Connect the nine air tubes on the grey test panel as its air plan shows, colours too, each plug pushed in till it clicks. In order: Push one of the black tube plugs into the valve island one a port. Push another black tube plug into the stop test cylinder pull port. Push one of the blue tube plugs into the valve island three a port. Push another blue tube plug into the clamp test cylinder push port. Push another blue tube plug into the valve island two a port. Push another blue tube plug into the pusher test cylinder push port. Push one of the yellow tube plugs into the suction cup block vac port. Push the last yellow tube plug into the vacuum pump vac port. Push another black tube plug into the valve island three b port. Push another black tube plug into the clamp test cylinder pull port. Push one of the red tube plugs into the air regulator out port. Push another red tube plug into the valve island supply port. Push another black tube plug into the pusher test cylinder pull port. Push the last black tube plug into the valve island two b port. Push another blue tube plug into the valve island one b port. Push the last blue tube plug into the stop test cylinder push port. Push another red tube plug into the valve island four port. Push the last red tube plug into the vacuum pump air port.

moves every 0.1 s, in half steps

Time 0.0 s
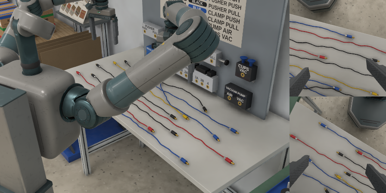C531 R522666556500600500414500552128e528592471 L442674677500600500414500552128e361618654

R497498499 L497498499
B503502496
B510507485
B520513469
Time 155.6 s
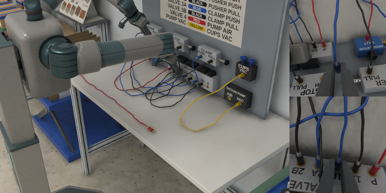C531 R541733695546582533441500581014e512646594 L504686711547582533441501581013e405600731

R500496496
R497496495
hold
hold
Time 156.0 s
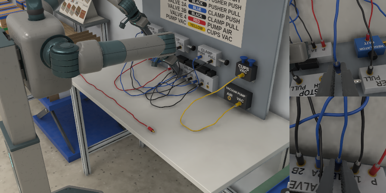C531 R541733695547582534441500581014e513645593 L505687712547582533441501581013e405600731

R498496497
hold
L498498497501500502500
hold
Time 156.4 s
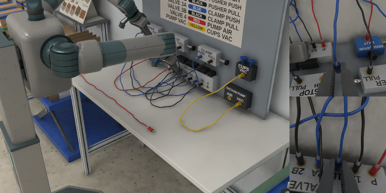C531 R541733695547582534441500581014e513645593 L504687712546582533441500581013e405600731

hold
hold
R498496497501500502511
hold
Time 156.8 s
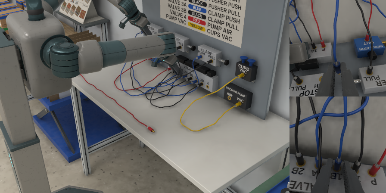C531 R541733695547582534441500581025e513645593 L504687712546582534441500581013e406600731

hold
hold
R490486488
R469462475
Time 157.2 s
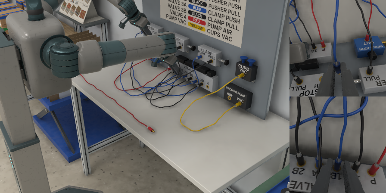C531 R540732694547581534441499581025e513645592 L504687712546582534441500581013e406600731

R450434459500500500505
R435410447
R432394442
R435384440498500501500
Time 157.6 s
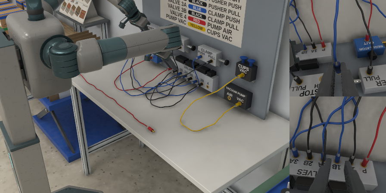C531 R531718687547581535441499581030e517635586 L504687712546582534441500581013e406600731

R449376443498504501500
R465368449498514501500
R490364454498526501500
R514364460498538501500
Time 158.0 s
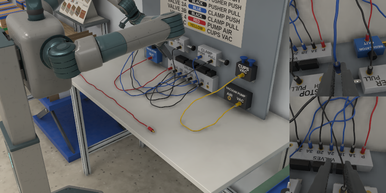C531 R526698679549581531448499585030e519621581 L504687712546582534441500581013e406600731

R528386444498546501500
R529426412498550501500
R515474383498550501500
R500516364498550501500
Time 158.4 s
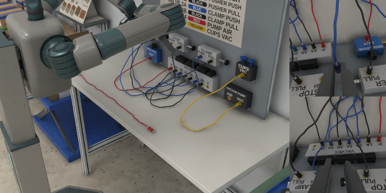C531 R530687666555582517472499596030e519612577 L504687712546582533441500581013e406600731

R487546361500550500500 L508500483
R478564362499552498500 L524506460
R473574365497552499500e516538478 L544518446e568508466
R470580369498552501500e514544481 L564532440e586518456
